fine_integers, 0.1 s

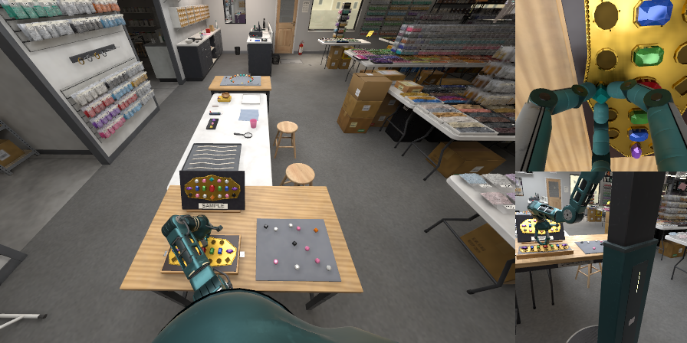R 513 92 44, 0 0 -100, -58 81 0, 17, tips 0 -16 152, 15 9 152, -15 9 152. Base. Head -19 45. Camera 107 -27 833, 67 -23 -71, -33 -94 0
51288,9213,4351,-9588,29905,-2,1711,0,-1582,15203,1479,854,15198,-1530,883,15228,0,0,0,-3390,7860

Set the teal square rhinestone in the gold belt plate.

51290,9215,4206,-9590,29904,-4,2236,0,-1872,15215,1757,999,15212,-1799,1023,15236,-3,2,-3,-3388,7860
